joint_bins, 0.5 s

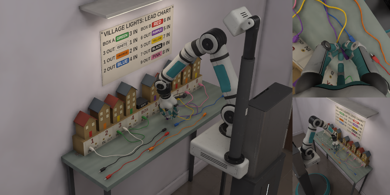R joints -5 20 123 -27 44 -56, 481 -40 914, -4 -32 -95, 12 94 -33, 19, tips 0 -16 147, 16 -5 147, 11 14 147, -12 14 148, -16 -5 147. Torso joints 667. Base. Camera -800 1597 2229, 58 -64 -50, -74 -67 1

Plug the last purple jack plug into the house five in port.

132 136 108 169 138 199 5 128 128 128 128 128 128 127 127 127 130 127 127 128 128 128 128 128 128 128
